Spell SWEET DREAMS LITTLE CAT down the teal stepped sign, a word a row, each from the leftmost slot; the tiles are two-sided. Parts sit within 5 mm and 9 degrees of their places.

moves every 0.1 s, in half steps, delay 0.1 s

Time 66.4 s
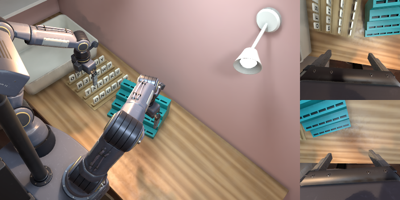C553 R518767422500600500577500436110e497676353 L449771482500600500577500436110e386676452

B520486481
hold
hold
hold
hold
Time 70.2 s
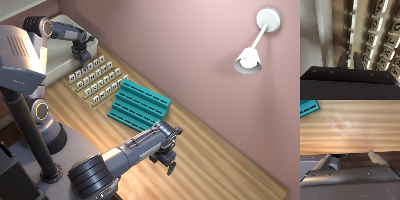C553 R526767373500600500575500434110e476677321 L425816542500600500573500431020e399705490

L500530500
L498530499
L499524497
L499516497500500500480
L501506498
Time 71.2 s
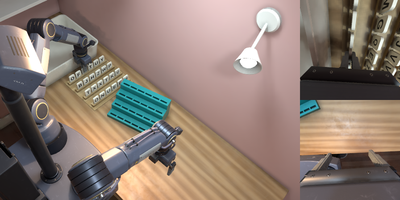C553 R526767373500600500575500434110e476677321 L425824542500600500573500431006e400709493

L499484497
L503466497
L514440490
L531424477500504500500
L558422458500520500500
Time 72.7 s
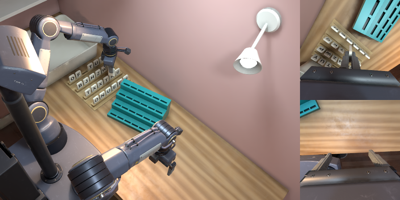C553 R526767373500600500575500434110e476677321 L474790510500600500473500404006e414694478

L577496446500534500500
L551506462500514500500
L531510477
L512508489
hold
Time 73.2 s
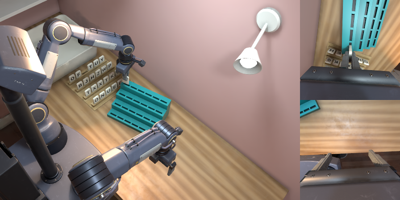C553 R526767373500600500575500434110e476677321 L489791499499600500453500412006e423697477

hold
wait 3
L497498501
hold
hold
hold
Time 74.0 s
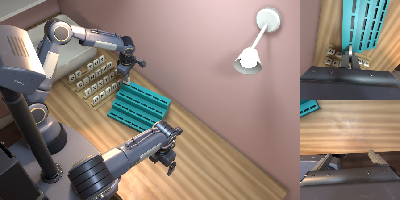C553 R526767373500600500575500434110e476677321 L489791500500600500454500411006e423697477

L498502499
L499506497
L499510497
L499510497
L498510499
L498512499
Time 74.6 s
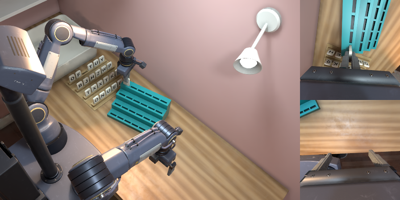C553 R526767373500600500575500434110e476677321 L489793499500600500454500411006e423698477

L498512499
L498510499
L498508499
L498506499500500500514
hold
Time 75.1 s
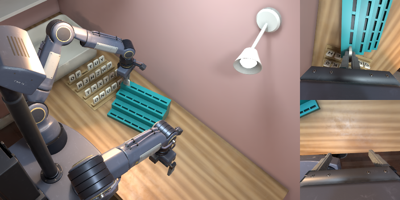C553 R526767373500600500575500434110e476677321 L489796500500600500453500411006e424699478

hold
hold
hold
hold
L498480499
L497462501
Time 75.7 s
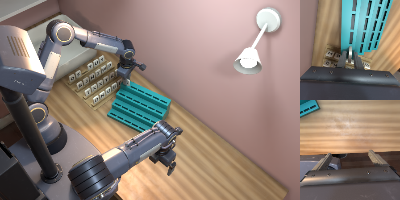C553 R526767373500600500575500434110e476677321 L489796500500600500453500411020e424699478

L491444508
L480444521500496500500
L461466548500476500500e468494508
L444502572500454500500
R498498499 L431530587500430500500
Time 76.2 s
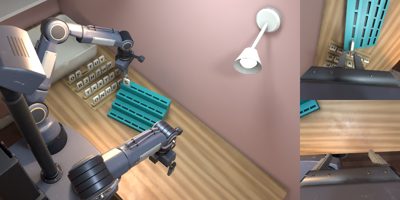C553 R526767373500600500575500434110e476677321 L484786506500600500463500407020e417696478

L430542589501414498500
L428554590500406500500
L432560585500410500500
L434568584500412500500
L434574584501416498500
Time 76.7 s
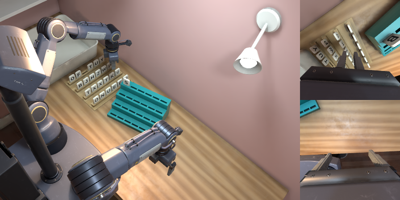C553 R526767373500600500575500434110e476677321 L464801531500600500545500411020e415703485

L442572573503438499500
L448566563502458501500
L465548543500480500500
L479530527500492500500
L489514513
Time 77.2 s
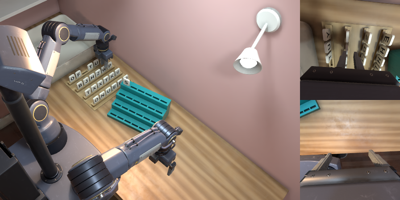C553 R526767373500600500575500434110e476677321 L454815545500600499572500431020e415714493

hold
hold
hold
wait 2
L501498496
hold
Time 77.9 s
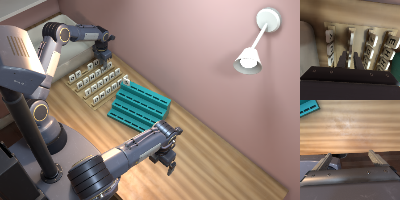C553 R526767373500600500575500434110e476677321 L453816546500600500573500431020e415714493

hold
hold
L498512499
L498526499
L497538497
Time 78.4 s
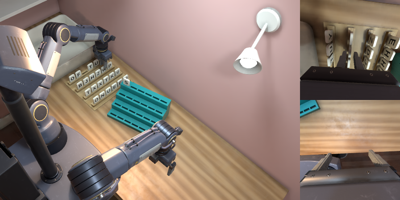C553 R526767373500600500575500434110e476677321 L453819546500600500573500431020e415716494

L499536497
L499530497
L500518500501500498479
L500506500
hold
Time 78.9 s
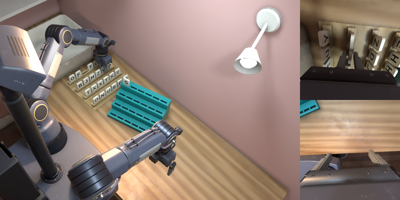C553 R526767373500600500575500434110e476677321 L453826546501600500573500431020e416719495

L499500497
hold
hold
L499496497
L499482497
L501462498
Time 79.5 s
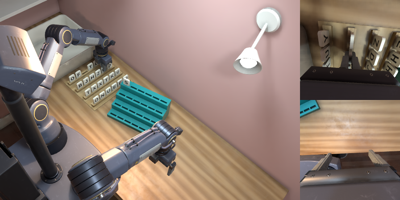C553 R526767373500600500575500434110e476677321 L453825546501600500573499431007e416718495

L504432495
L511408485500502500500
L532400462499512502500
L550406439499524502500
L564418422500546500500
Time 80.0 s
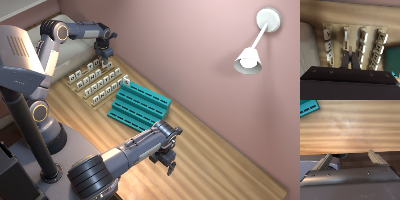C553 R526767373500600500575500434110e476677321 L459804539500600500567500426007e415705487

L567424419500562500500
L570432418500574500500
L573436415500578500500
L575442413500580500500
L576448411500582500500
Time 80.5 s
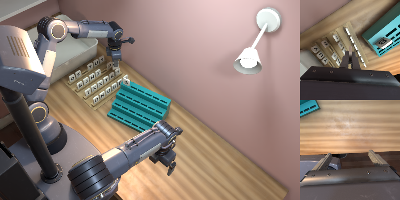C553 R526767373500600500575500434110e476677321 L477787518500600500510500401007e417696479

L576454410500582500500
L574462411500576500500
L570476418500556500500
L559494431500534500500
L536526455500516500500
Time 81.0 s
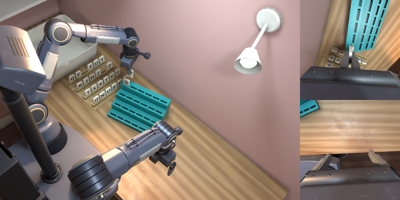C553 R526767373500600500575500434110e476677321 L496779497500600500455500411007e425695474

L518552477
L505554491
L501538498
L498518499
hold
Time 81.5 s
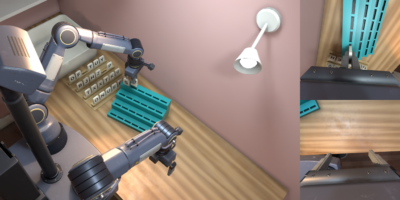C553 R526767373500600500575500434110e476677321 L499790494500600500453500412007e430699475

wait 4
L496498501
hold
hold
hold
L498500499
L500504500
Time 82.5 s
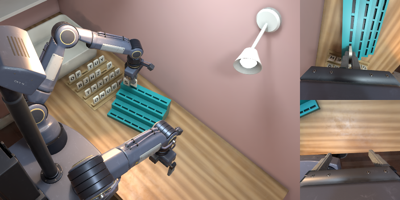C553 R526767373500600500575500434110e476677321 L498790494500600500453500412007e429699475

L500508500
L498510499
L498512499
L498512499
L501510498
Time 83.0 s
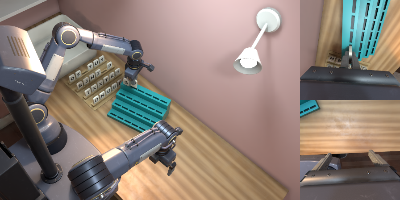C553 R526767373500600500575500434110e476677321 L499792495500600500453500412007e430700476

L499510497
L499510497
L498510499
L498510499e501510511
L498510499e501510511
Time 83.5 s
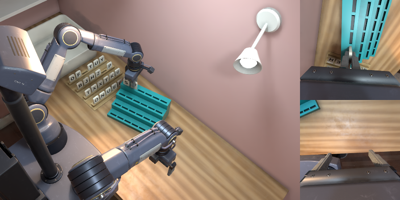C553 R526767373500600500575500434110e476677321 L499795494500600500453500412007e431701477

L498510499e503508505
L498508499
L498504499500500500514
hold
hold
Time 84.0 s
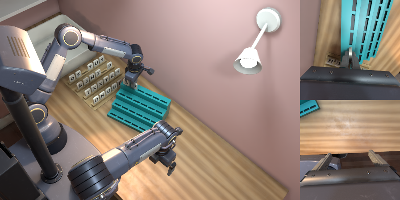C553 R526767373500600500575500434110e476677321 L499797494500600500453500412007e431702477

hold
hold
hold
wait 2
L498482499
L497462501
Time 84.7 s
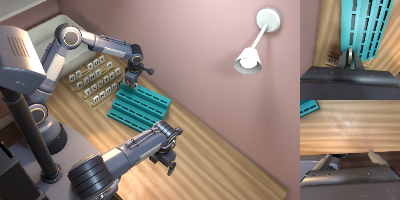C553 R526767373500600500575500434110e476677321 L499797494500600500453500412021e431702477

L491436508500498500500
L484426518500492500500
L472436533500468500500
L463464547498440499500
L456494557498412499500
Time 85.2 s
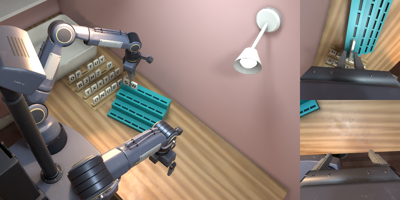C553 R526767373500600500575500434110e476677321 L493782502500600500481500402021e425696475

L452516562500396500500
L454540561500394500500
L455562559500396500500
L456584557500410500500
L460598550500430500500
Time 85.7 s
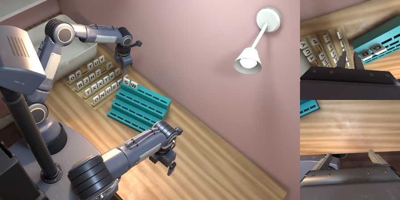C553 R526767373500600500575500434110e476677321 L483795516500600500558500419021e425699478

L468602538500458500500
L480596523
L491572509502498501500
L495546503
L498520499
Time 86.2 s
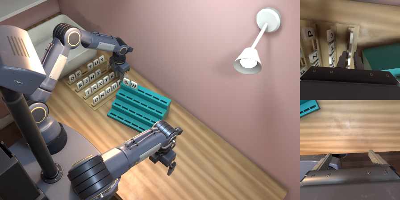C553 R526767373500600500575500434110e476677321 L478816522500600500572500431021e429709484

hold
hold
hold
L499504497
L499512497
L499518497
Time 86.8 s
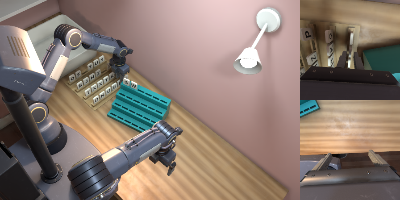C553 R526767373500600500575500434110e476677321 L478818522500600500572500431021e430710485

L501518498
L501516498
L498510499501500498479
hold
hold
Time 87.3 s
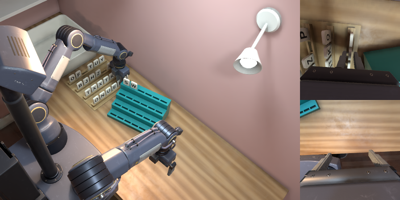C553 R526767373500600500575500434110e476677321 L478821522500600500572500431018e430712485

hold
hold
hold
L498496499
L498482499
L501460498
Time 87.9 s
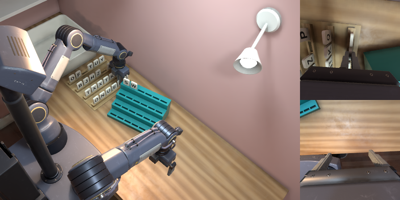C553 R526767373500600500575500434110e476677321 L478820522500600500572500431006e430711485

L503424499
L511398499
L541394503499506502500
L577410504499520502500
L600428497499548502500
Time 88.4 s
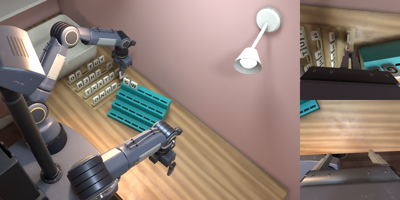C553 R526767373500600500575500434110e476677321 L486798522500600500568500427006e430705480

L608438485500576500500
L597450463501596498500
L577460441501604498500
L553470416500608500500
L532480399500602500500
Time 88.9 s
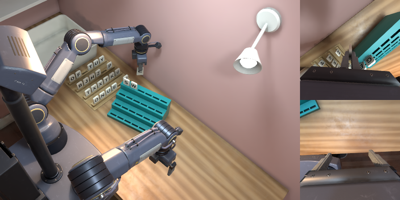C553 R526767373500600500575500434110e476677321 L509786511500600500493500400006e441710477

L506496394500578500500
L492508398501552498500
L487514424500526500500
L488512454
L492508478
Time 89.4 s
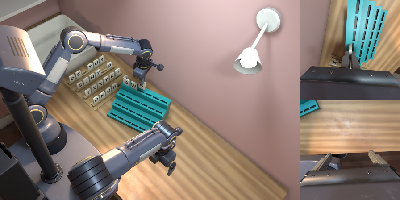C553 R526767372500600500575500434110e476677321 L509788490500600500453500412006e438701472

hold
hold
hold
L498502499
L498506499
L497510501
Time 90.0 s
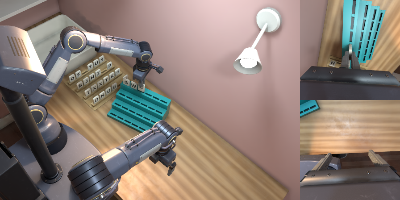C553 R526767373500600500575500434110e476677321 L509789489500600500453500412006e438702472

L497510501
L496510499
L496510499e499508510
L498510499e499508510
L498510499e500506506
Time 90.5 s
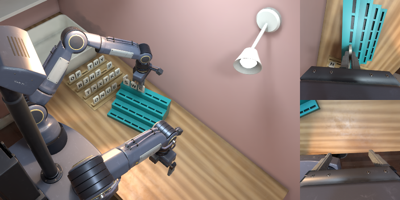C553 R526767373500600500575500434110e476677321 L509792489500600500453500412006e438703473

L498508499e502504501
L498506499501500498514
hold
hold
hold
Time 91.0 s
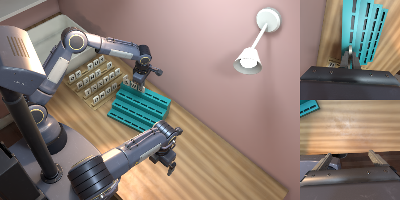C553 R526767373500600500575500434110e476677321 L509793489500600500453501412020e438703473

hold
hold
L497484501
L494468506
L487452521500494500500
L477450539500484500500
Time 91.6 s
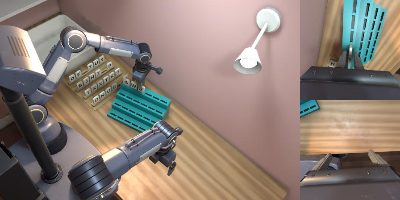C553 R526767373500600500575500434110e476677321 L508788491500600501454501411020e436702473

L463466559498456499500
L456488574498428499500
L454512582500410500500
L454530580500404500500
L455550578500404500500
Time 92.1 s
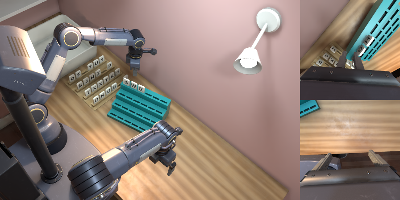C553 R526767373500600500575500434110e476677321 L498787509500600500515500401020e431701476

L456564574500410500500
L458580570500422500500
L461588565500436500500
L467590554500458500500
L477580539500480500500
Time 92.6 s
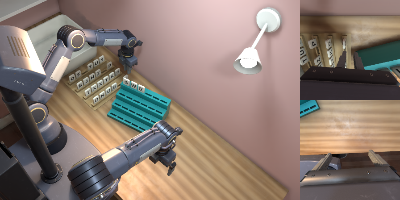C553 R526767373500600500575500434110e476677321 L488807527500600499571500429020e433712484

L487558521
L493538508
L497516501503500499500
hold
L498498499
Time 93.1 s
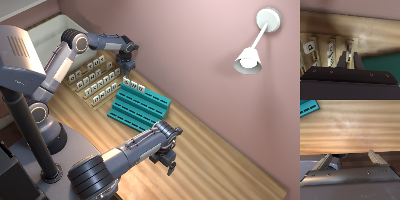C553 R526767373500600500575500434110e476677321 L486817530500600500573500431020e435717486

hold
L500502500
L500512500
L500524500
L498534499
L498536499
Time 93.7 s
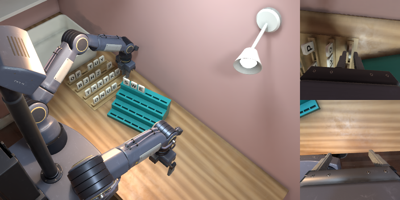C553 R526767373500600500575500434110e476677321 L486820530500600500573500431020e436720487

L499528497
L499518497500500500479
hold
L498502499
hold
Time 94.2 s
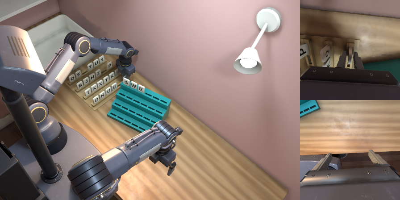C553 R526767373500600500575500434110e476677321 L486826530500600500573500431020e437723488

hold
hold
L498496499
L500482500
L504462499
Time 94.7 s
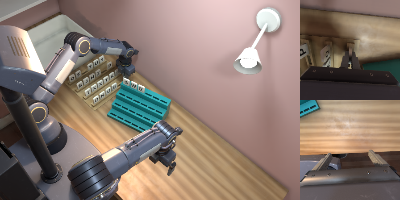C553 R526767373500600500575500434110e476677321 L486825530500600500573500431007e436722488

L523434495500498500500
L545412492500494500500
L570408485500474500500
L589412479500452500500
L590424469500428500500
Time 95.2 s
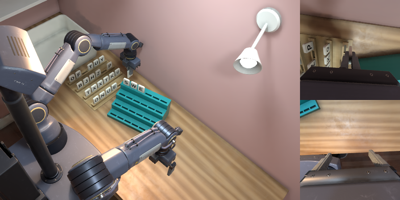C553 R526767373500600500575500434110e476677321 L497807528500600500581500441007e443718481

L583432460500410500500
L570442449500400500500
L561452438501394498500
L549464428501392498500
L535474419498392499500
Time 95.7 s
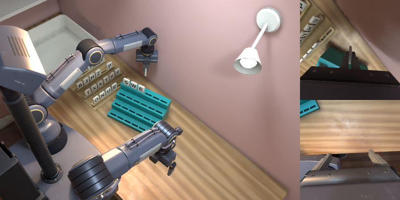C553 R526767373500600500575500434110e476677321 L517792516500600500598500520007e454718470

L519488411498394499500
L505498403500400500500
L493506401500424500500
L485512406500450500500
L483512431500476500500
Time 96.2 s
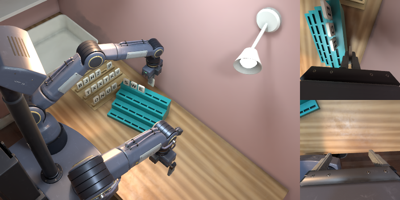C553 R526767372500600500575500434110e476677321 L520791492500600500553500585007e455705455

L487508458
L492504480
hold
hold
L498498499
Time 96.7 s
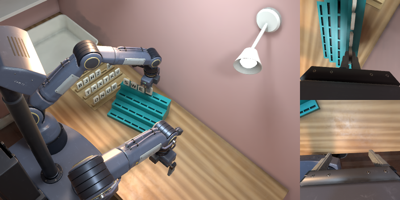C553 R526767373500600500575500434110e476677321 L518793484500600500547500588007e454702452

hold
L496502499500498500500
L496506501
L496510501
L497510501
L498510499
L498510499
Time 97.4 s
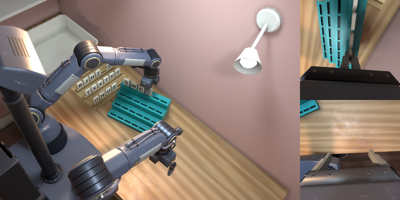C553 R526767373500600500575500434110e476677321 L518795484500600500547500589007e455703452

L496512499e499504510
L498510499e499504510
L497506501e500504506
L498504499501500498514e502502501
Le500500500
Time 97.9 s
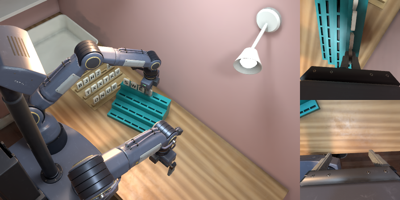C553 R526767373500600500575500434110e476677321 L518797484500600500546500589007e455704454

hold
hold
hold
hold
L498480499
L496460501
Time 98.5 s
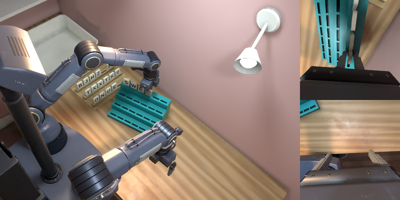C553 R526767373500600500575500434110e476677321 L518797484500600500546500589021e454703453

L487438508
L470432522500502500500
L438446547500514500500
L410472567499528502500
L396490579500550500500
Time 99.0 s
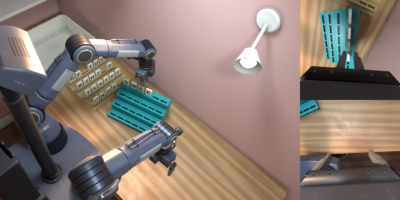C553 R526767372500600500575500434110e476677321 L507784493500600500555500584021e444695456

L393500582500570500500
L393510582500582500500
L396516579499584502500
L396524579500584500500
L396530579500584500500
